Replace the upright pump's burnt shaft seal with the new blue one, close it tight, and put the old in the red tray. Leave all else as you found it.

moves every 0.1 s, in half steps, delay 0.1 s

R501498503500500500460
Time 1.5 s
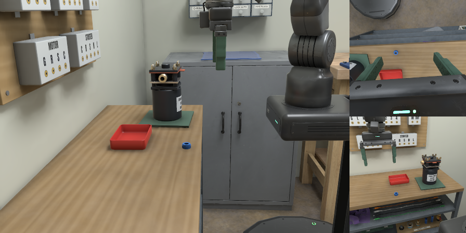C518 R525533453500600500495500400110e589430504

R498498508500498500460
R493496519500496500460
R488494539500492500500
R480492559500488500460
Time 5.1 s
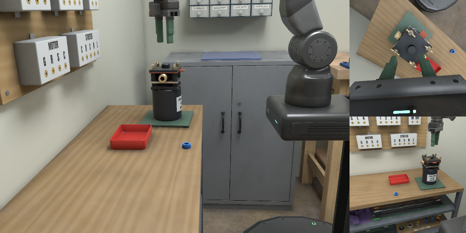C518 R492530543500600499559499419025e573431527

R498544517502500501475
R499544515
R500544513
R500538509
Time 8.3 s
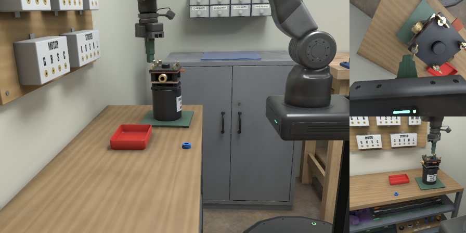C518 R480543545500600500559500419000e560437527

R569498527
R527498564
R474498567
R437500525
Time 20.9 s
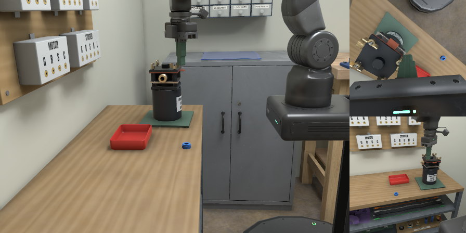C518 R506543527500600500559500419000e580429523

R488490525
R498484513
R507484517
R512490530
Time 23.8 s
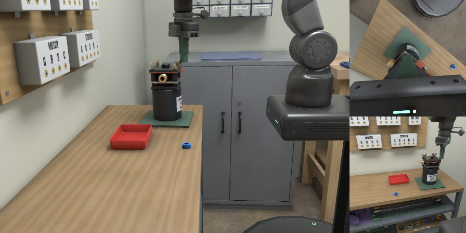C518 R503543550500600499559500419000e576430529

R434500472
R476498435
R531498433
R568496475
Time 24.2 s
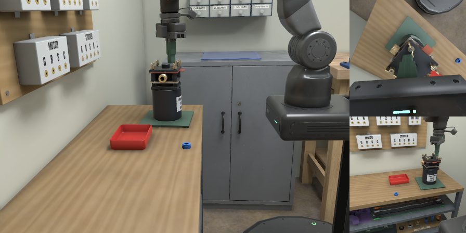C518 R501543539500600500559500419000e574431526

R569498527
R527498564
R471498568
R436500527
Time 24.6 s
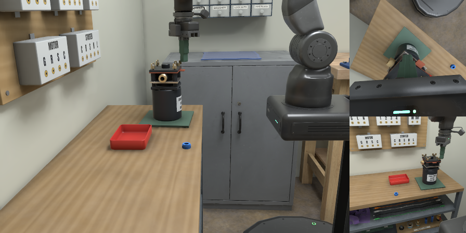C518 R503543550500600500559500419000e577430529

R434500472
R476498435
R531498433
R568498475
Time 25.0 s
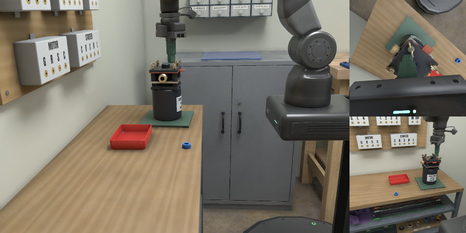C518 R499543540500600500559500419000e574431526

R569498527
R527498564
R471498568
R437500525
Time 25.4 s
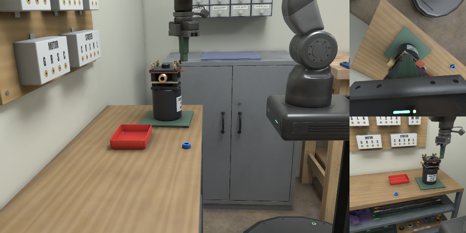C518 R505543549500600500559500419000e577430529

R434500472
R476498435
R531498433
R568496475
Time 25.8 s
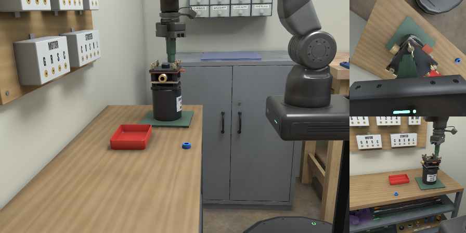C518 R499543540500600500559500419000e574431526

R570498530
R526500566
R472498566
R437500525
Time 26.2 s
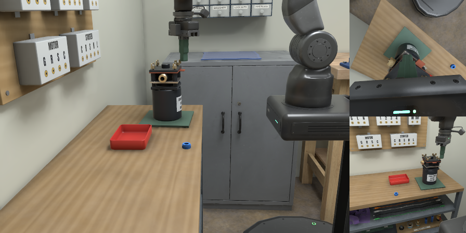C518 R505543549500600500559500419000e577430529

R432500476
R467498453
R507496459
R517492475
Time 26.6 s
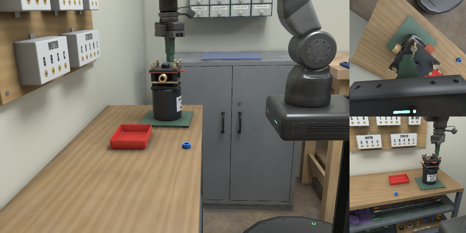C518 R497543543500600500559500419000e572432527

R505488489
R499486497
R500486500
hold
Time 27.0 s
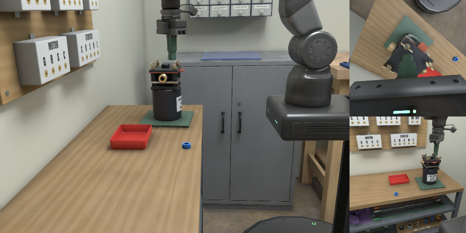C518 R497540541500600500559500419000e574431527

hold
hold
R502498501500504500540
R504498502500510500540
R505498503500518500540
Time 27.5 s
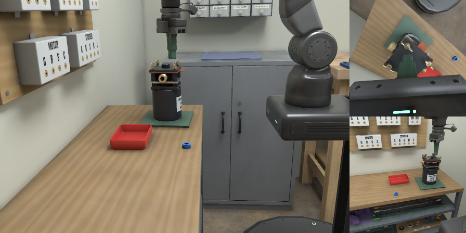C518 R497540541500600500557500418000e574431527

R507500503500524500540
R509500504500530500529
R511500505500534500500
R511498505500536500500
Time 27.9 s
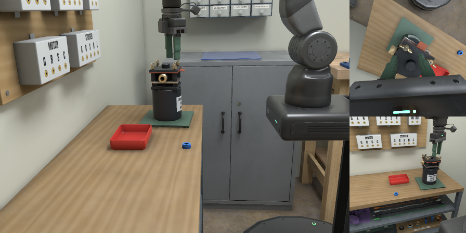C518 R499540542500600500540500408044e575430527

R509498504500536500500
R508498506500536500500
R508500506500536500500
R509500504500534500500
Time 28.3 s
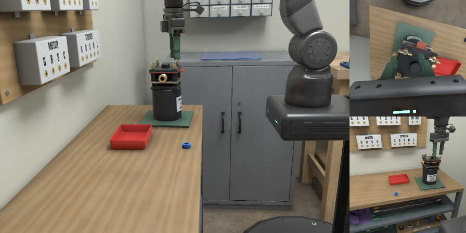C518 R500540544500600500514500401044e576430528

R509498504500534500500
R507498503500530500500
R507500503500524500500
R505506503500516500500
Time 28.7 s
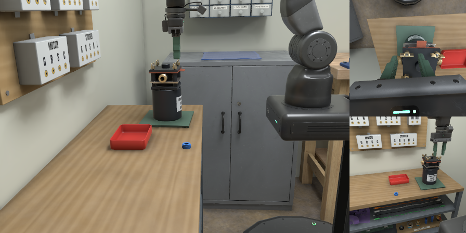C518 R502540544500600500490500400044e577430528

R504512502500508500500
R502520501
R502524501
R503516499
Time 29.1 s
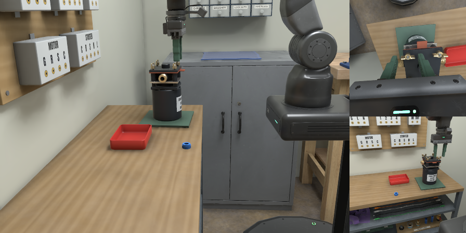C518 R502543545501600500485500401044e575431528

hold
R503500499
R500500500499500502495
hold
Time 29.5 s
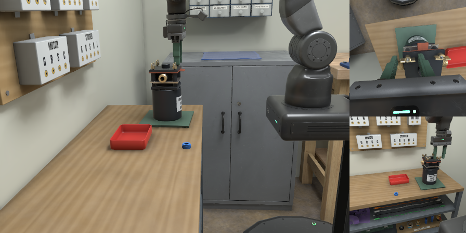C518 R502545545500600500485500401044e574431528

R502498501
R503498499500500500495
hold
R502498501500500500495
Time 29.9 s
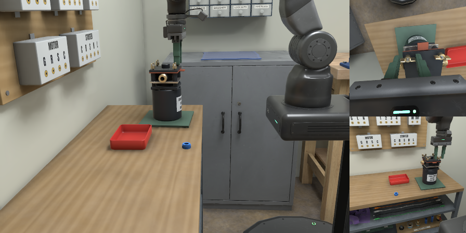C518 R502545545500600499485499401034e574431528

hold
R502500501500500500495
hold
hold
R501486498
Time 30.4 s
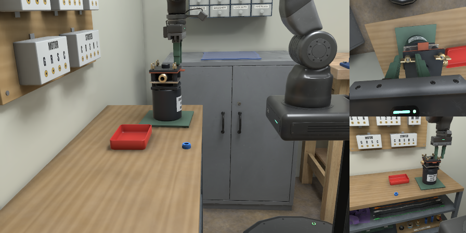C518 R502545545500600499485499401031e574431528

R501474498
R501470498
R501474494
R500472478
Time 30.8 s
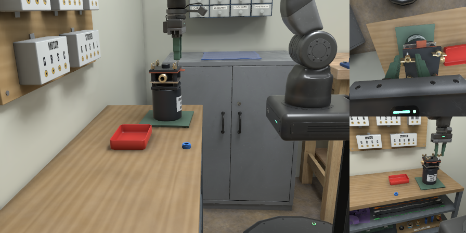C518 R502539544500600499485499401031e577430528

R496470458
R493470432
R489476412
R488490401500500500500
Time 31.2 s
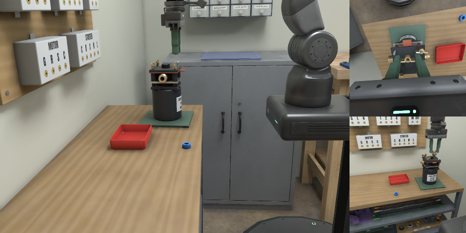C518 R500533531500600500485500401031e580429524

R487506398
R488524401
R489540408
R489560421
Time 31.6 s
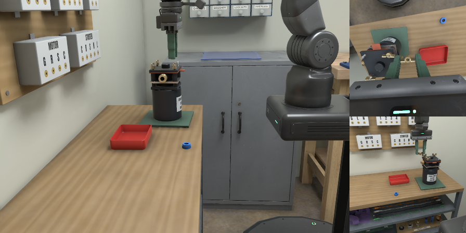C518 R498538509500600500485500401031e576431517

R492574434
R495588451
R496594462
R497600474
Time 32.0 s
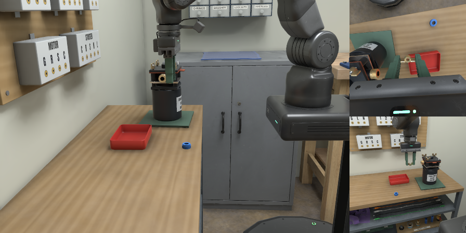C518 R496556498500600500485500401031e564437509

R500602482
R501600489
R502596492
R502584496
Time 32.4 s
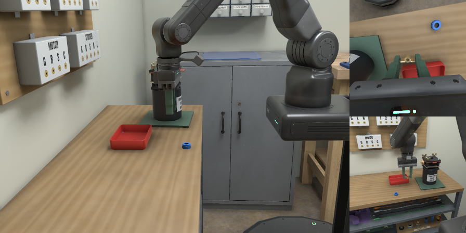C518 R495578494500600500485500401031e551446502

R501568498
R502546501
R504530502
R504518502
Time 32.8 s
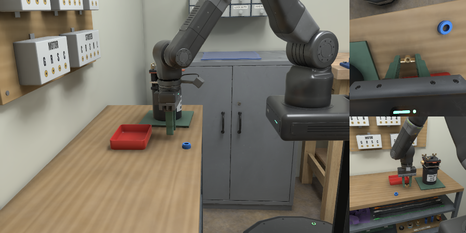C518 R495590494500600500485500401031e544452498

R502514501
hold
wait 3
R502500501500500500513
hold
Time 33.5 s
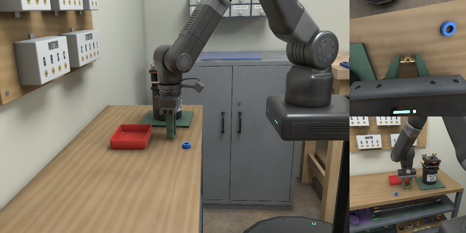C518 R495592494500600500485500401031e543453498

hold
hold
R501498503
R501484503
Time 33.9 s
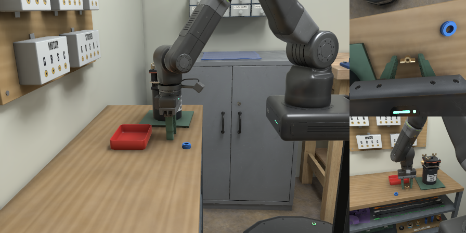C518 R495592494500600500485500401044e542454498

R502468501
R504442502
R503422504
R502404505
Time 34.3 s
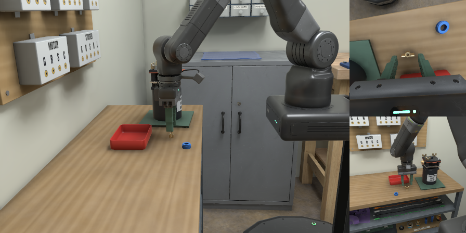C518 R496581494500600500485500401044e550447501

R503394508
R502390514
R502392519
R504396529
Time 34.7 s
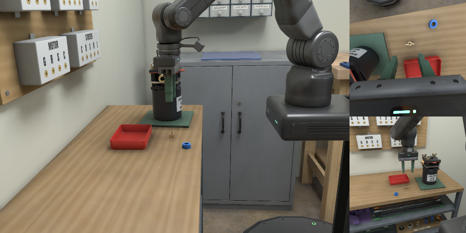C518 R496558497500600500485500401044e564437508

R507400541
R510414558
R512430572
R511456583
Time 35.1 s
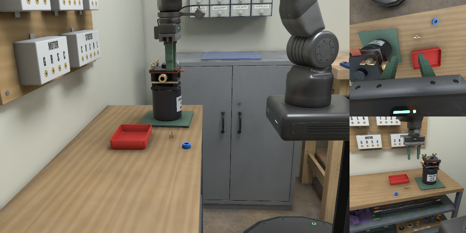C518 R497538511500600499485499401044e575431517

R512478586
R510502576
R509516560
R507522537
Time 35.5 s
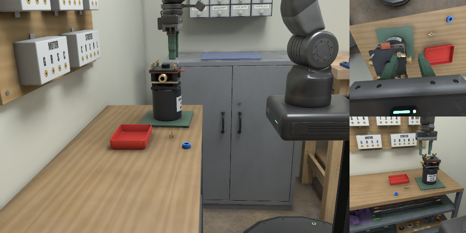C518 R499538525500600499485499401044e577430522

R505524518
R502526505
R500528500
R503518499
